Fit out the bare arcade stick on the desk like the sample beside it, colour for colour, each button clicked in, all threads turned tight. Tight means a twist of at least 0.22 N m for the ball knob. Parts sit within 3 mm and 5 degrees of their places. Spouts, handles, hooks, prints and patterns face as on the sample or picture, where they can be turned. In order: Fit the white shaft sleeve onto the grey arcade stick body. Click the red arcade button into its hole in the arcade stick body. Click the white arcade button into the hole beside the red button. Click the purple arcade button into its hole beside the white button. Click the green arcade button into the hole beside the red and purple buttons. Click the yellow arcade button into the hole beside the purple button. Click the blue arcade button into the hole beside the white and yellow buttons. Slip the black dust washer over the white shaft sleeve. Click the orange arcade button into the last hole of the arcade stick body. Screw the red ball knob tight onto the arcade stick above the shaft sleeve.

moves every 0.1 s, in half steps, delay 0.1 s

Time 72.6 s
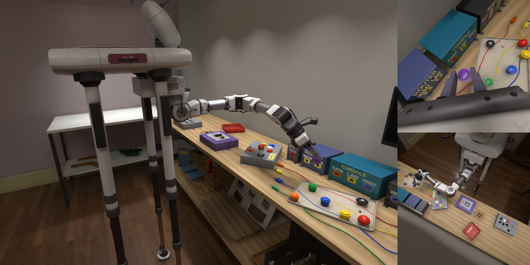C517 R625597464566573482473500404031e558555560

R469494613500482500500
R469498613500482500500
R467500612502482501500e450492580
R467502612501482503500e443494581
R465502611500482500500e438496578
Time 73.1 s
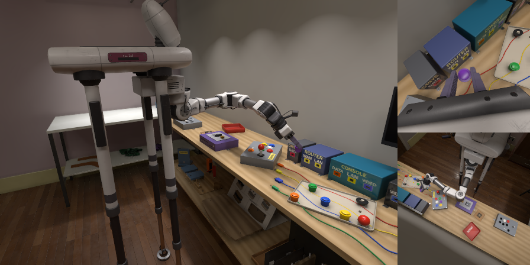C517 R616595496568573493490500400031e546554582

R464504610500482500500e433504575
R464498610500482500500e428496570
R462502609501482503500
R462498609502484501500
R457500609500484500500
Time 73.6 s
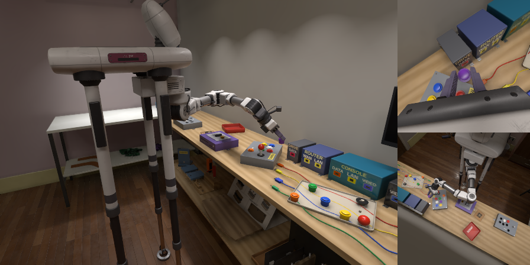C517 R606596524568573504506500400031e528553601

R456500608500482500500
R457500606500482500500
R455500605500482500500e399496544
R452500606500482500500
R450500605501482503500
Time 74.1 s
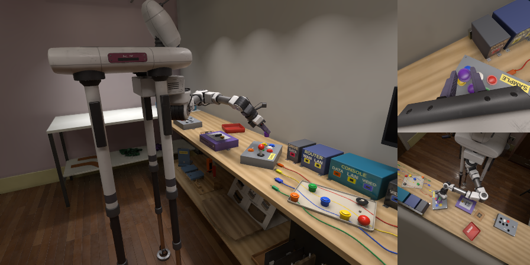C517 R595596549567573513519500402031e504554615

R450502602499484502500
R448502601500484500500
R445500602500482500500
R443498601502482501500e393496501
R443500601502482501500e394494495
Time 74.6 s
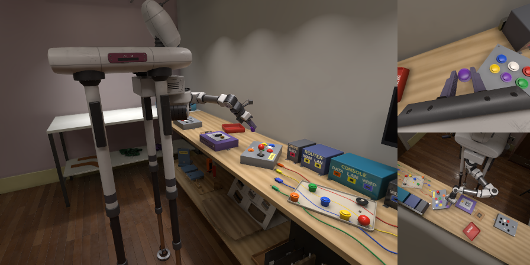C517 R580596579564573524536499407031e475555621

R440500599500482500500e393498488
R438500598500482500500e396502483
R438502598500484500500e404502476
R436502597500484500500
R435500597500482500500
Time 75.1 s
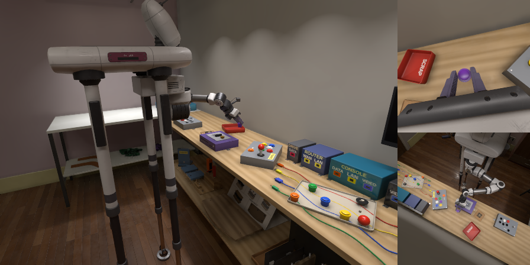C517 R564596604559573534549500413031e447555617

R434502594500482500500
R434500594500482500500
R432500593500482500500
R428500593502482501500
R427500590502482501500e444494465
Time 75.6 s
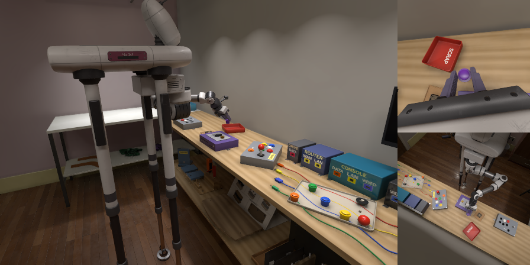C517 R548596626554573542561499421031e426557608

R427500590500482500500e450494466
R427500590500482500500
R425500589500484500500
R424500586500484500500
R421500587500482500500
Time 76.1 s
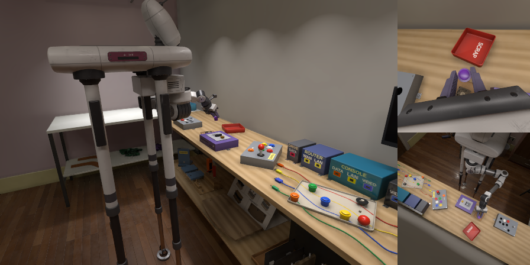C517 R526596652546573550574500432031e413556599

R421500587500482500500
R421502587502482501500
R422504585502482501500
R421506584500482500500e488498489
R420510582500482500500e491498491
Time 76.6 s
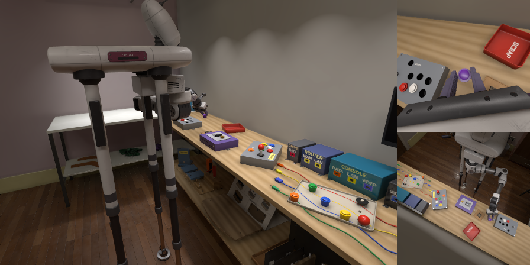C517 R508597672539573556582500443031e407557593

R416512580500484500500
R415514577502484501500
R415518574502482501500
R419520570500482500500
R427522563500484500500
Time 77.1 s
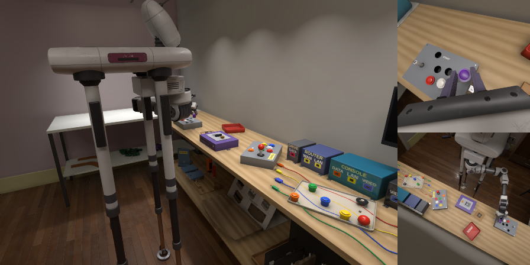C517 R484601694529573562591500458031e406559592

R450522543500490500500
R473522524502494501500
R488514509
R496506503
hold
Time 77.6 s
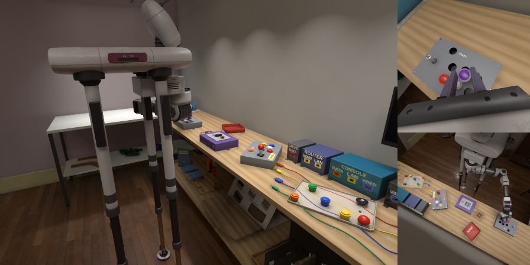C517 R474605702525573564593500464031e406562592

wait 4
R504506509
R507514520
R512520525
R511520522
R506518514500500500500
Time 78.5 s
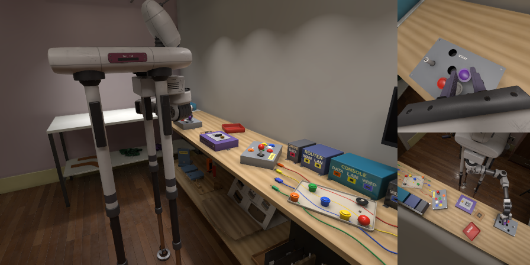C517 R476608706525573564593500464031e409563595

R502514508
R501512503
R500512500
hold
R500504500
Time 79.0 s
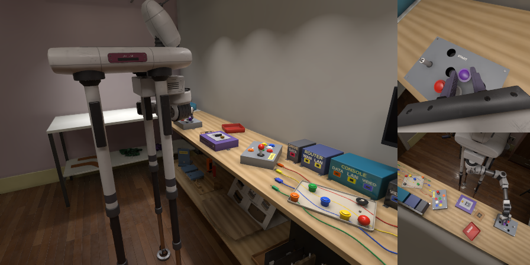C517 R476612707525573564593500464031e411565596

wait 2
R500510500
R500520500
R500526500
R500524500
R501528498
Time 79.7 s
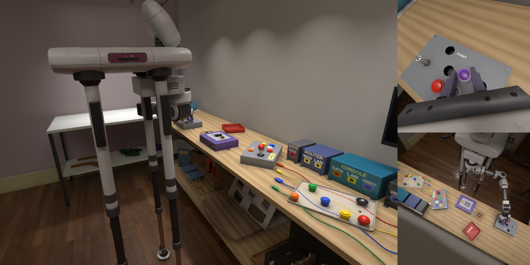C517 R476615707525573564593500464031e411567596

R501538498
R500546500
R500552500
R502554501
hold
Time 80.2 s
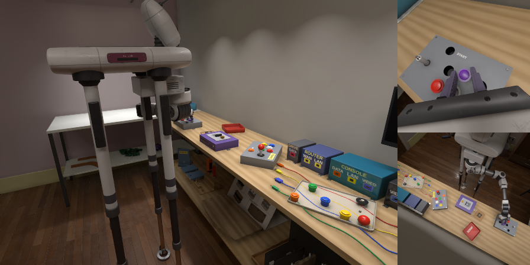C517 R476615707526570566593500464031e410569595

hold
R502540501
R500528500
R501518498491502504500
R501510498
R501502498
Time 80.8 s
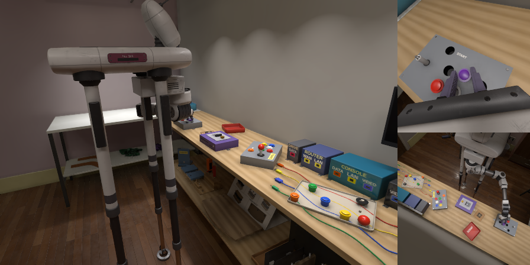C517 R476615707526571565593499464031e410569595

R500498500496500503510
R500496500496500503506
hold
hold
hold
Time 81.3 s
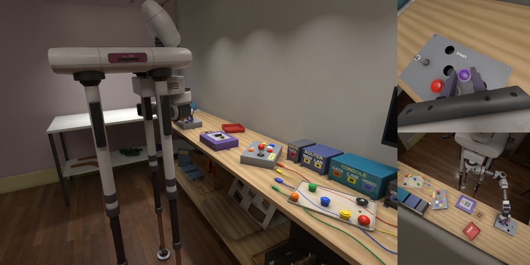C517 R476615707525573563593499464037e411567596

hold
R500502500
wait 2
R504486497
R510470490500502500500
R532458470500508500500
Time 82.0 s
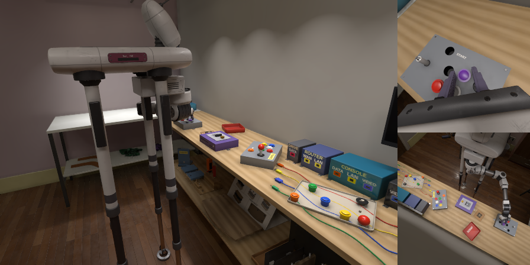C517 R477613707525573563593500464037e411566596

R556458446500514500500
R574456433501516498500
R580460427500518500500e496474498
R582464424500518500500e496474498
R581470421500518500500e499476502
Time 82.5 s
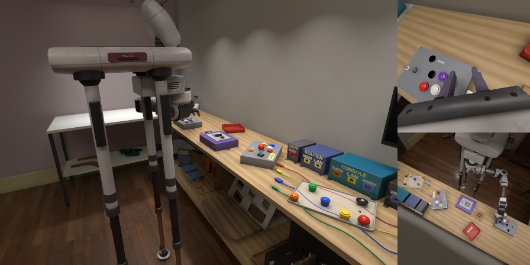C517 R493602692533573560588500452037e409561595

R578478417498518499500
R579482416498520499500
R579486413500520500500
R578492410500520500500
R578496410498518499500
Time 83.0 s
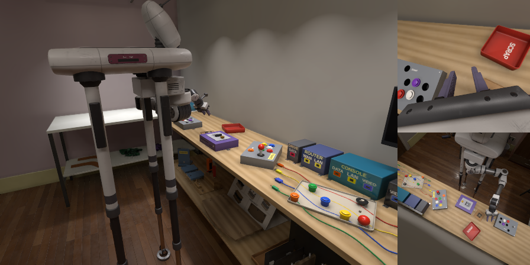C517 R512597672541573554580500440037e410557596

R575498411498518499500
R575500411500518500500
R574500408500518500500
R574500408500518500500e535492528
R572500407500518500500
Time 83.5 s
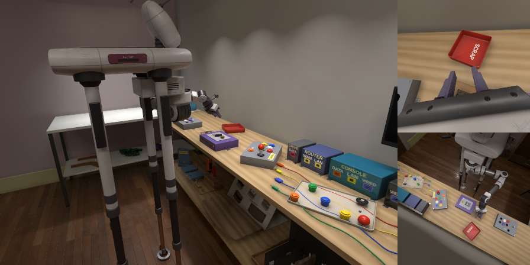C517 R533596647550573546568500427037e415557601

R569500405500520500500
R568500403498520499500
R568500403498518499500
R566500402500518500500
R563500400500518500500e568496534
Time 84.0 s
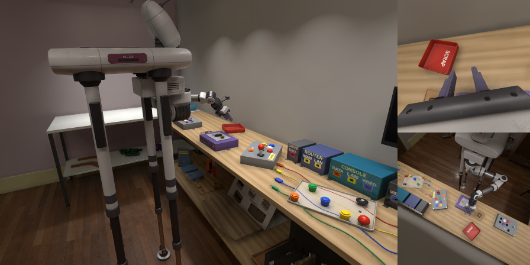C517 R552596622557573537555500416037e427556609

R560500401500518500500e573492533
R558500400500518500500e576494532
R558500400500520500500e585496528
R558500397498520499500
R556500396498518499500
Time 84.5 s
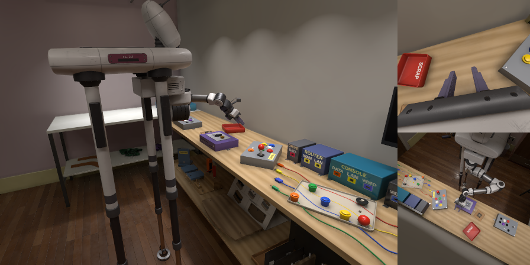C517 R568596596562573528540500408037e447555617

R552500394500518500500
R551500393500518500500
R551500393500518500500
R548500394500518500507e610494498
R546500393500518500500e613490488
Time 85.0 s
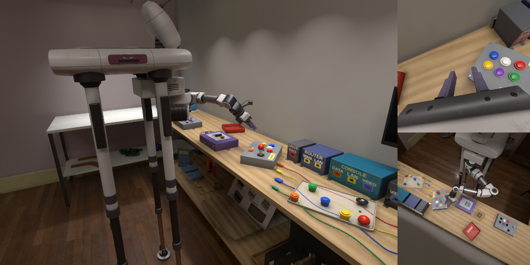C517 R582596569566573517525500403037e475555621

R544500392500518500500e612492481
R541502390500518500500e612502474
R541498390498520499500e604498467
R539498389498520499500
R535500387500518500500
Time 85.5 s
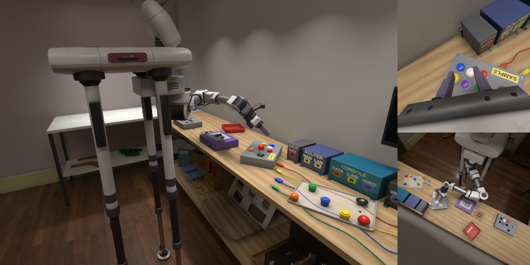C517 R593596541568573506509500400044e504554615

R535498389501518498500
R533500388501518498500
R533500388500518500500
R531502387500518500500e583494429
R529504386500518500500
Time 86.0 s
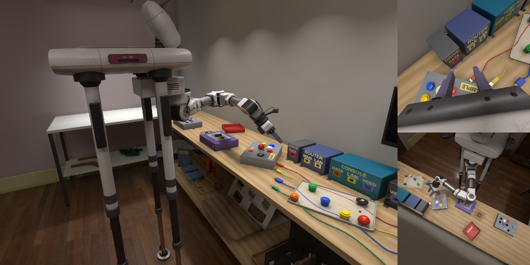C517 R602596511568573495493500400044e529554600

R529504386498520499500
R527508387498520499500
R527514387500518500500
R524520388500518500500
R522524387498520499500
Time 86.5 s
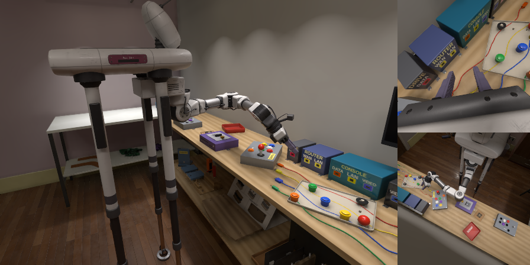C517 R610598482566573484477500403044e547555580

R517532389498520499500e543514421
R515538392500518500500
R513540400500516500500
R511542413500516500500
R509538441498512499500
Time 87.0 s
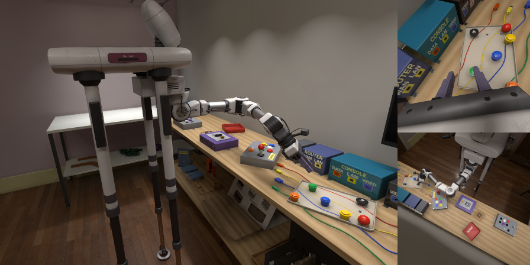C517 R614608454563574474461500408044e558559559

R504532471
R500520491
hold
hold
hold
hold
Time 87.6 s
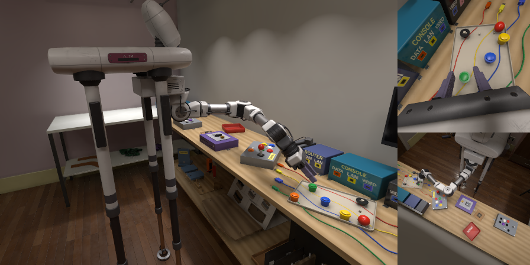C517 R615613448562573471458500409044e560563553

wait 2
Re502480496
Re506450494
R500500500e503430490
Re500420487
Re498420483
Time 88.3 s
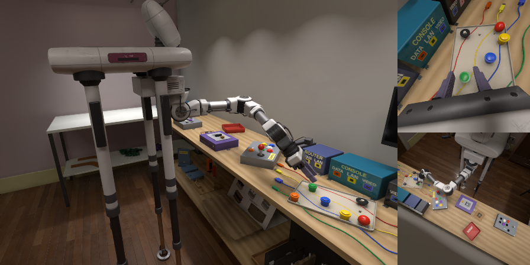C517 R615613448562573471458500409044e560555552

R500500500e495424479
R501500503e494430474
Re492434473
hold
hold
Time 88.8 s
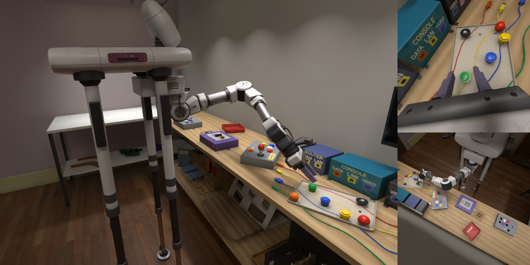C517 R615613448562573471458500409044e559536546

hold
hold
hold
R504510500
R508520502
R506530501e505514491
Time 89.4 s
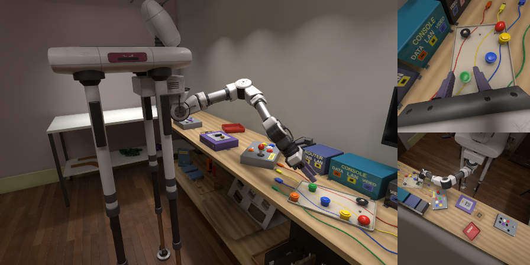C517 R615613448562573471458500409044e559535545

R503532499e505516491
R501528498
R499524502
R499514502
hold
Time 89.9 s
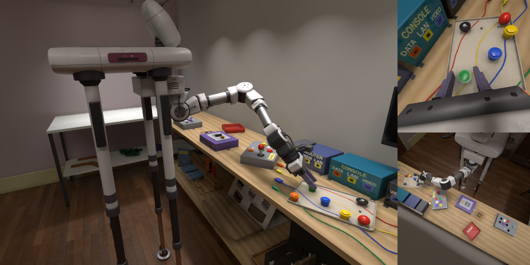C517 R616621448562573471458500409044e560540544

hold
R500498500502500501460
R500500500502500501460
R501500498500500500460
R500500500500500500460
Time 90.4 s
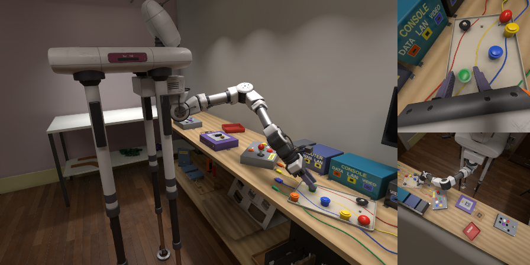C517 R616621449562573472458500409040e560540544

hold
hold
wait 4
R500484500
R501466503
R498444524500494500500
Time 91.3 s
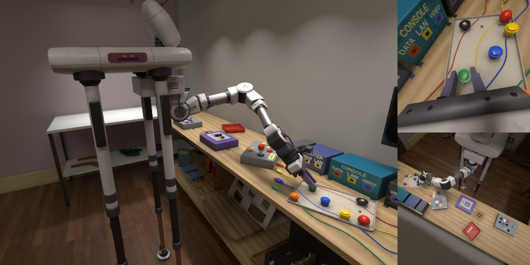C517 R616621449562573472458500409031e560539544

R492436553500490500500
R488438577500486500500e475470573
R486446594500482500500e471482584
R484456605500480500500e468502594
R481458608500478500500e462494588
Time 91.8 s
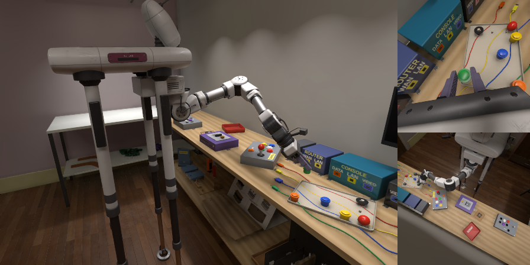C517 R614606463564573477467500406031e554531558

R478468609500478500500e456488583
R475474609500480500500e452502585
R474480611500480500500e448512588
R473486613500478500500e443502581
R470490611500478500500e437486571
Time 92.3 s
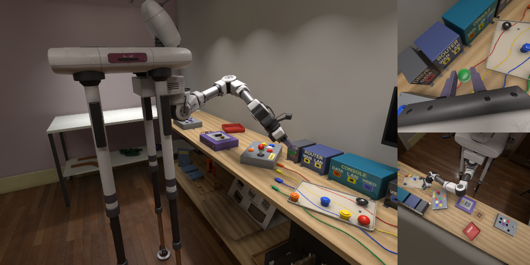C517 R608597491567573489484500401031e543532581

R467494612502480501500e430484567
R467498612502480501500e427486565
R467502612500480500500e425514569
R465500611500480500500e419530570
R465500611500480500500e413526565
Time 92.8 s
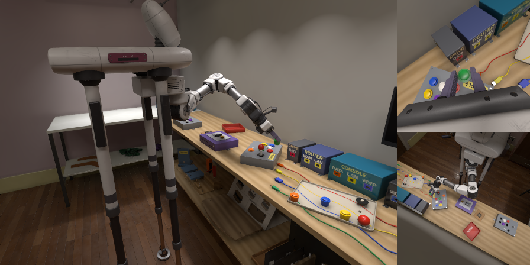C517 R599596520568573502503500400031e524530599

R464500610500480500500e408506553
R462500609500480500500e404496544
R459500610502480501500e400494537
R457500609502480501500e397496531
R456500608500480500500e394496525
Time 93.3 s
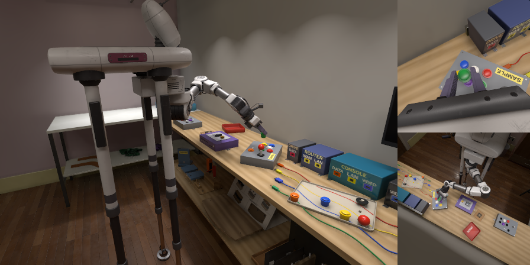C517 R589596549567573514520500402031e500533613

R454500607500480500500e392498519
R452500606500478500500e393498513
R450502605500480500500e393498504
R449500604500480500500e394500498
R447500603500480500500e398498491
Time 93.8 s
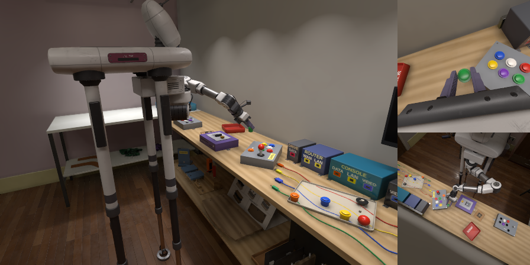C517 R576596577564573526538500407031e472532617

R445500602500478500500e403500486
R444500604502480501500e408498480
R442500603502480501500e413498476
R440500599500480500500e418496472
R438500598500480500500e423498470
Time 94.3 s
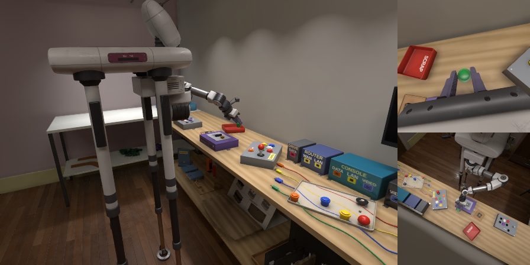C517 R562596603558573537554500416031e446532613

R438500598500480500500e430498469
R436500597500480500500e437498469
R435500597500480500500e440500468
R431500595500478500500e445498468
R430502592500478500500e457498470
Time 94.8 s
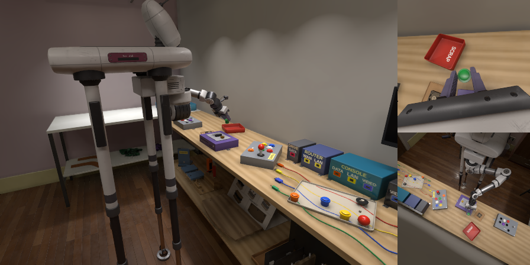C517 R547596626551573545566500425031e428531605

R428500593502480501500
R428500593502480501500
R426500592500480500500
R425500589500480500500e471500478
R423500588500480500500e481494481
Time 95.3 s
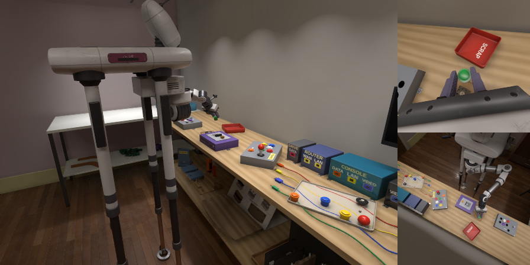C517 R528596650542573554579500439031e418532598

R423500588502480501500
R421502587500480500500
R422502585500480500500
R421504584500480500500
R421506584502480501500e495504497
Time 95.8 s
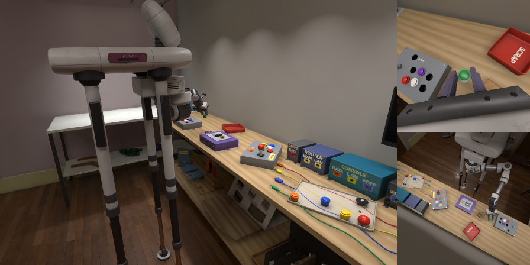C517 R506596675531573561589499455031e413533594

R419508584500480500500
R418510581500480500500
R415516577500478500500
R414518576502478501500
R419520570502480501500
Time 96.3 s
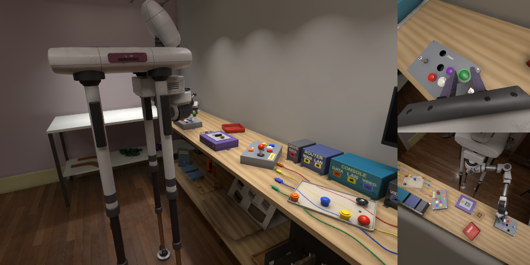C517 R484599696520573565596499472031e412536595

R427520563502484501500
R450522543500488500500
R471522525
R490514510
hold
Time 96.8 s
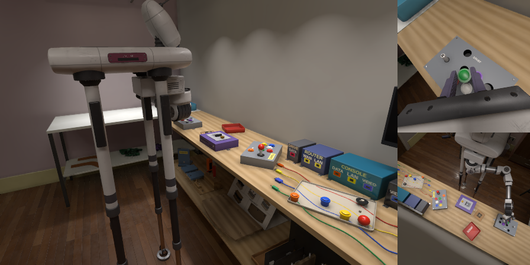C517 R468605710511573567599499484031e413542597

hold
hold
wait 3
R502506510
R505514521
R505520528
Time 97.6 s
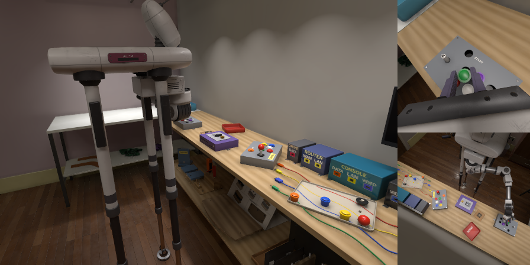C517 R468606711511573567599500484031e413543598

R506518526
R502516517
R502516508
R499514502
R500512500
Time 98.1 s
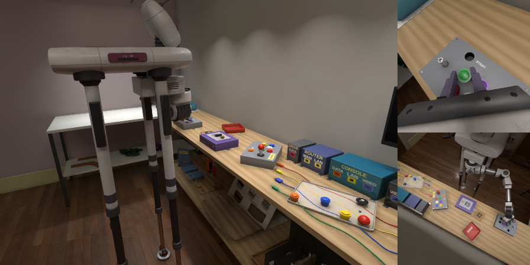C517 R469611716511573567599500484031e417547601

R501508498
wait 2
R500500500
hold
R500510500
R500518500
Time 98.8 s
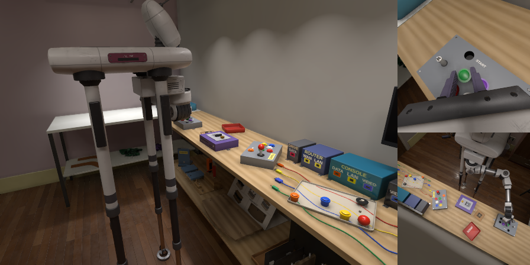C517 R469612716511573567599500484031e417548602

R500524500e504506505
R500524500
R500524500
R501534498
R501542498
